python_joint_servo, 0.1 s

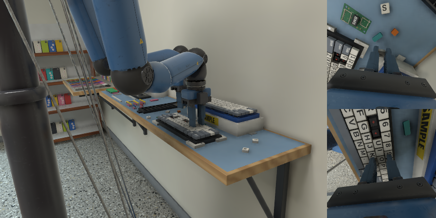R joints -28 2 96 0 -98 118, 406 -39 42, 0 0 -100, 100 0 0, 27. L joints -4 8 91 0 -99 -67, 483 186 50, 0 0 -100, 94 33 0, 17. Torso joints 802. Base. Camera -61 -722 319, 43 87 -26, 89 -45 -6
right.servo_j([-0.495, 0.042, 1.675, 0.000, -1.719, 2.065])
right.gripper.move(0.027)
left.servo_j([-0.073, 0.136, 1.587, 0.000, -1.723, -1.163])
left.gripper.move(0.017)
torso.move(0.802)
base.move(0.000, 0.000, 0.000)

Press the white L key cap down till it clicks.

right.servo_j([-0.495, 0.037, 1.686, 0.001, -1.722, 2.066])
left.servo_j([-0.075, 0.136, 1.601, 0.000, -1.737, -1.108])
left.gripper.move(0.013)
